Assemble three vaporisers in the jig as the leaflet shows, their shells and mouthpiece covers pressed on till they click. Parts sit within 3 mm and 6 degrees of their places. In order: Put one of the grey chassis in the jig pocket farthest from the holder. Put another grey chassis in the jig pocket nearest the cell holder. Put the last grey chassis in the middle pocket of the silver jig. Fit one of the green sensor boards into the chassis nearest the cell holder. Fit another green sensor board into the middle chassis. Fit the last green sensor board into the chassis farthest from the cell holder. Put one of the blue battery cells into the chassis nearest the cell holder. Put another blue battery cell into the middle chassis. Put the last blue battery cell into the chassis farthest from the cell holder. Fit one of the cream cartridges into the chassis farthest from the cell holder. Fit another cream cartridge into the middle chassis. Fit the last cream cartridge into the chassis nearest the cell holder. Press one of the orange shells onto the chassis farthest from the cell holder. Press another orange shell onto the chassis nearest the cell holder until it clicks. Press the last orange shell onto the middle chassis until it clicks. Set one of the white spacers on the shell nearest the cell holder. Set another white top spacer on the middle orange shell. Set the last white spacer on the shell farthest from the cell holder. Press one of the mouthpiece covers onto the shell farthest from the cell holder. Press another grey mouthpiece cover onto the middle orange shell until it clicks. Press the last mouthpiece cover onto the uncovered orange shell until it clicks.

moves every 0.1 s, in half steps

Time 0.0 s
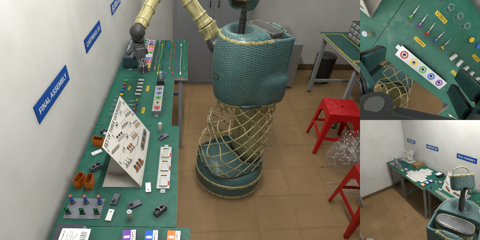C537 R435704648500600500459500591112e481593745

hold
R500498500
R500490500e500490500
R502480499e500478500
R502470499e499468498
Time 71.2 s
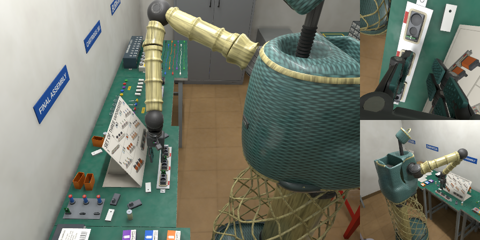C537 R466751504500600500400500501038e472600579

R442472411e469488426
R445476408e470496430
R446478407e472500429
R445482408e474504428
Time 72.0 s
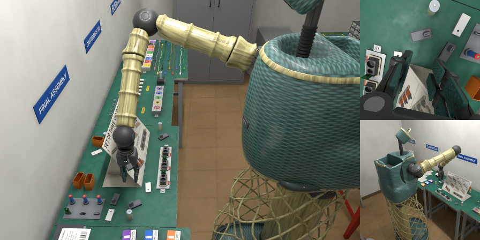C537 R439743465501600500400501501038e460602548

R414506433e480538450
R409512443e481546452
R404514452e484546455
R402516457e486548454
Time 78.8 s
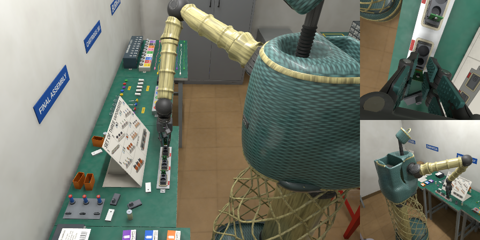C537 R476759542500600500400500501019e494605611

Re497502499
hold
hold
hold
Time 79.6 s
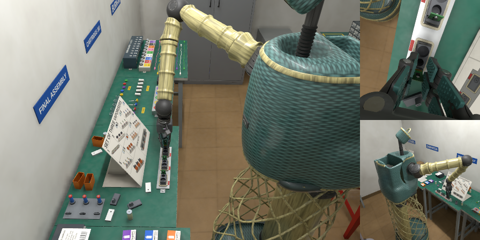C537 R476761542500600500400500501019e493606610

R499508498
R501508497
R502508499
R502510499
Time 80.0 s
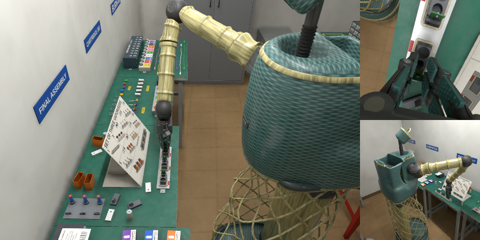C537 R476763542500600500400500501019e492607610

R500510500
R500508500
R499508498
R501508497
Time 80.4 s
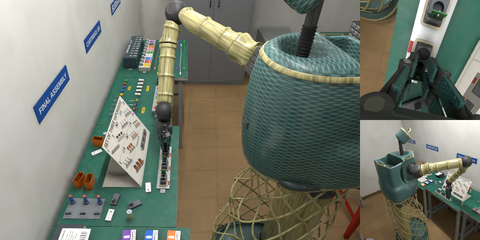C537 R476765542500600500400500501019e491609609

R502506499
hold
hold
R500500500
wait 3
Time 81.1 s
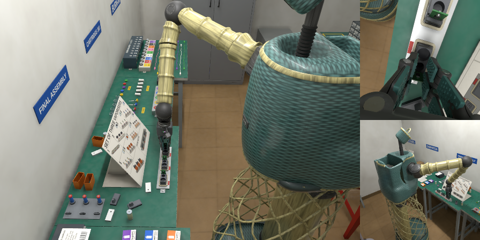C537 R476765542500600500400500501019e491609609

R502500499500500500513
hold
hold
R499498498
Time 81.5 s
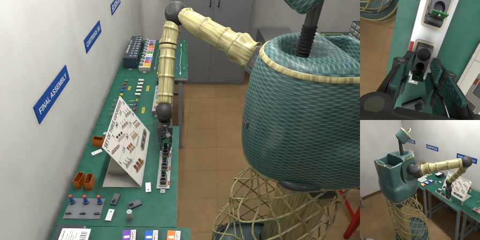C537 R476765542500600500400500501032e491609609

R499490498
R500472500
R496456489500498500500
R482452460500490500500
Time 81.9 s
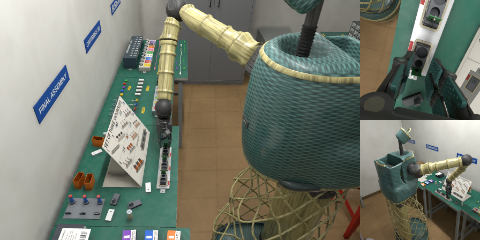C537 R475759540500600500400500500032e493605609

R467456433500484500503e464464445
R458460413500480500500e451466429
R455462408500478500500e446466418
R455464408500476500500e449468415
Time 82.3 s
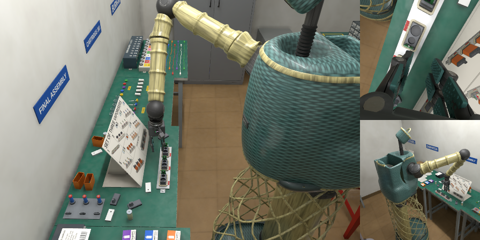C537 R466750522500600500401500484035e483597594

R455466408500476500500e457474418
R453466407500476500500e462478425
R453466407500476500500
R453468407498476501500
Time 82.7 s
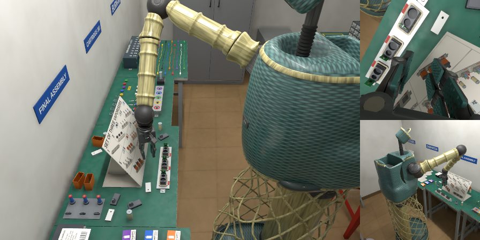C537 R456742502500600500406500466035e474591576

R454468409498476501500e475492437
R450466410500476500500e477498442
R446468412500476500500e477500442
R442470413498478501500e478504444
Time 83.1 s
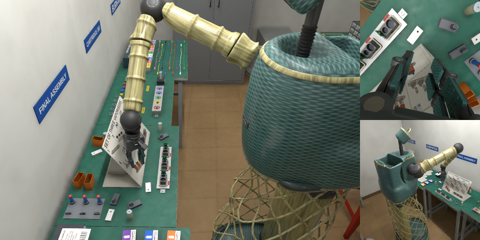C537 R444735482500600501414500449035e468590562

R437476415498478501500e478512449
R429484423498476501500e477524451
R421498434498476501500e475536454
R411516449498476501500e473554459
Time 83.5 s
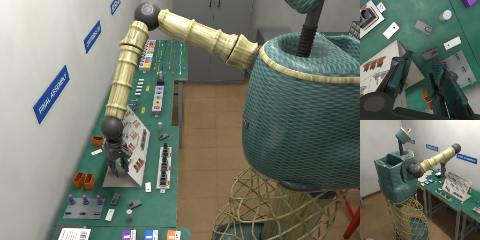C537 R428733466500600500424500435035e463595551

R405532460498476501500e474562461
R406544468499476503500e474570461
R410548473499478503500e477572462
R416550477501480502500e481570462
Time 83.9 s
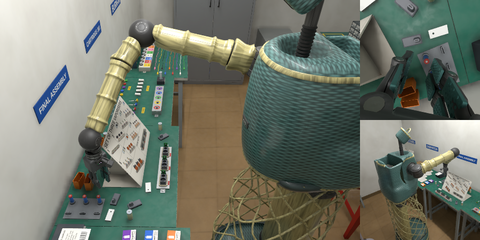C537 R407743459501600500437501423035e457610542

R423550483499480503500e483568462
R434548485499482503500e488562470
R444544490499486503500e492556473
R458542493501488502500e494548474
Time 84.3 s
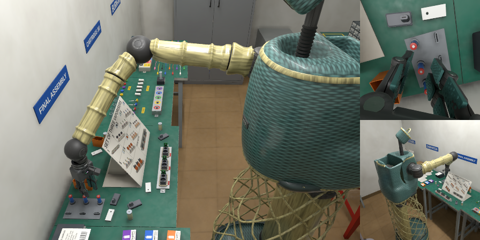C537 R394753456501600500447500415035e454625534

R473536496501492502500e495542483
R485530500
R496524501
R500510500
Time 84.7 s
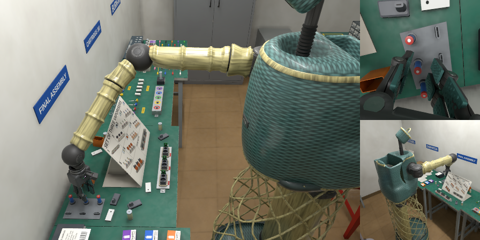C537 R391759456501600500449500414035e453632531

R500502500
R500500500
hold
R500506500
R500520500
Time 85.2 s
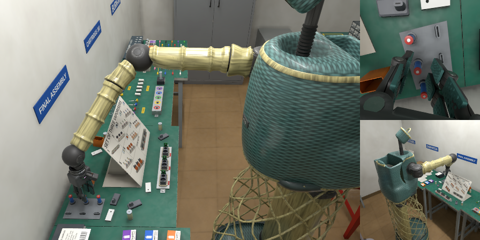C537 R391759456500600500449500414035e453632531

R500532500
R500536500
R500530500
R502520499
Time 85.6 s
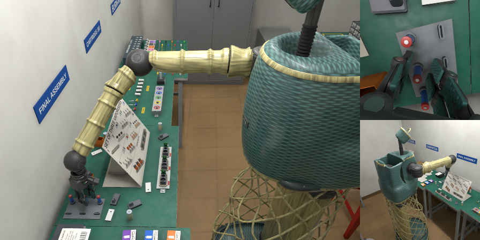C537 R391767456501600500449500414035e453637529

R502508499
hold
R500500500501500502474
hold
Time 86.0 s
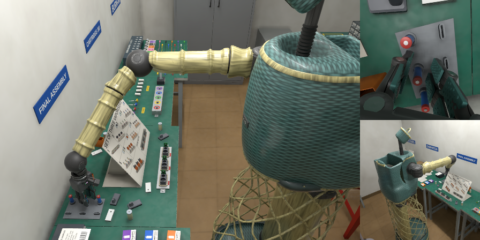C537 R391768456500600500449500414029e453638528

hold
hold
hold
R500490500
R502478499
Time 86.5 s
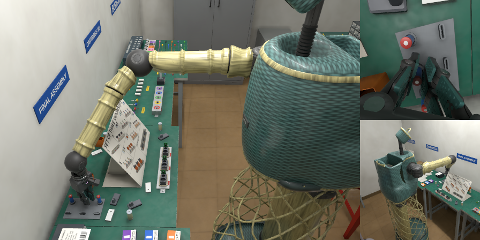C537 R391767456500600500449500414015e453637529

R504464500500504500500e500480515
R511456500500508500500
R530446501499516498500
R552440501499522498500
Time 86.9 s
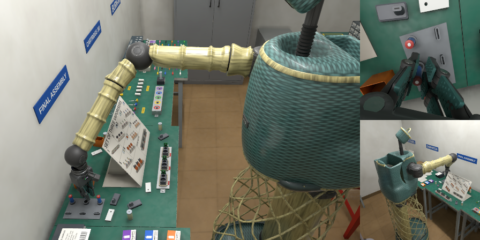C537 R394758456500600500443500418015e453629532

R574444503500528500500
R590448506502532499500e513422527
R599456506501532497500
R602464509501532497500
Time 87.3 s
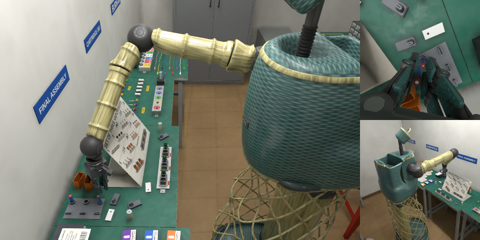C537 R412747457499600500426499433015e456611538

R604470513501532497500e517434515
R606478519501532497500e517442515
R602490531499532498500e517446511
R600498541499534498500e517452515
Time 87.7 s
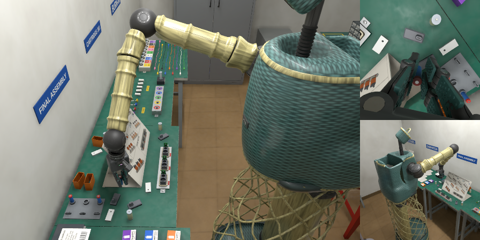C537 R432742460499600500414499450015e460597540

R597506550501534497500e515462518
R593508556501532497500e515468516
R590512559502532499500e513474516
R590514559502532499500e510482520
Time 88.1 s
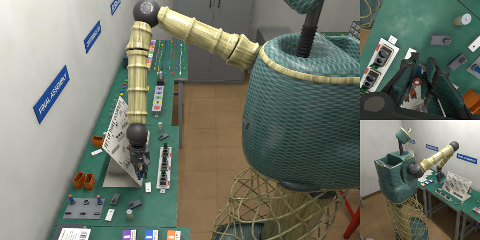C537 R455743473499600500403499476015e463589544

R583518558501530497500e508494525
R575522554501528497500e503508531
R563528546500524500500e500522532
R551532536500518500500e495532532
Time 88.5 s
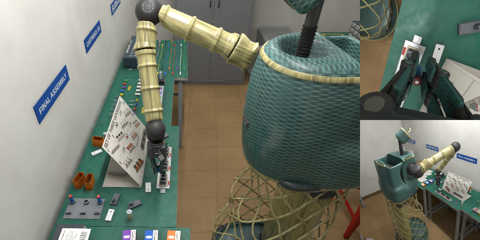C537 R472748484499600500400499496015e464591550

R531538520502510499500
R512540508502504499500
R503536501
R500528500
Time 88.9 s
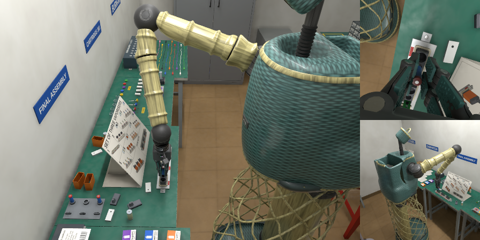C537 R476756487500600500400500501015e462599552

R500514500
hold
hold
hold
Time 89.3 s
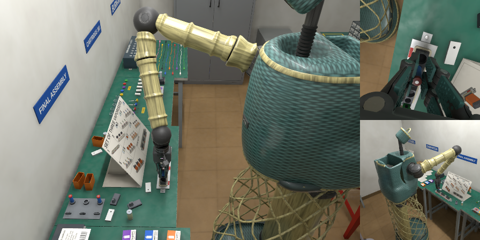C537 R476758487500600500400500501015e461600551

R499502503
R498504507
R498506507
R499508503
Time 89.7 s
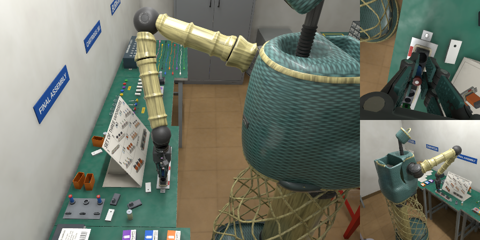C537 R475759488500600500400500501015e461601552

R499508498
R499508498
R500508500
R500508500
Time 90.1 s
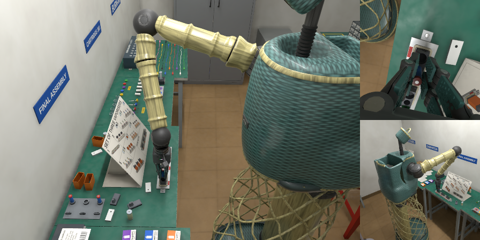C537 R475761488500600500400500501015e461603552

R500510500
R502510499
R502510499
R501508497
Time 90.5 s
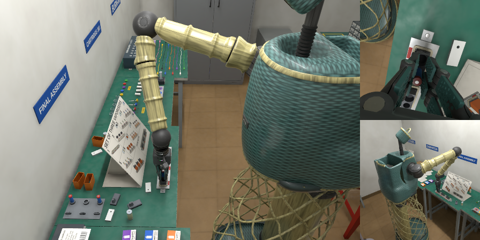C537 R475763488500600500400500501015e460605551

R499506498
hold
R500502500498500501500
hold
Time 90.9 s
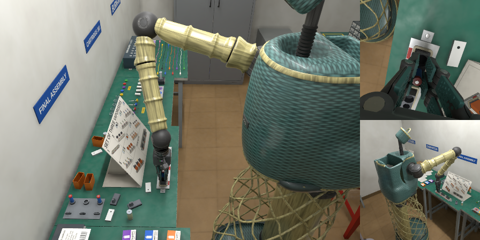C537 R475764488500600500400500501015e460605551

hold
R500500500
hold
hold
